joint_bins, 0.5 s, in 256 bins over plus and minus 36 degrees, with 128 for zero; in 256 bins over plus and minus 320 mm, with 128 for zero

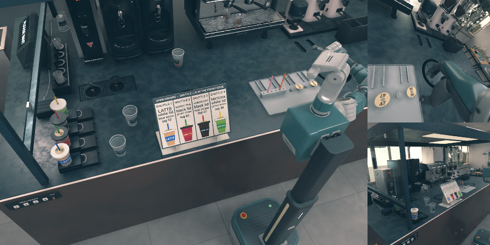R joints 59 69 -56 74 51 -65 50, 599 -552 203, 2 0 -100, 74 -67 2, 58, tips 14 10 124, 24 83 126, 7 83 126, -10 40 66, -21 40 59. Torso joints 854. Base. Camera -536 814 1438, 60 -22 -77, -34 -94 0

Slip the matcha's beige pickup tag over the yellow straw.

101 112 115 95 117 176 141 156 128 128 128 128 128 128 128 128 128 128 128 128 128 128 128 128 128 128 128
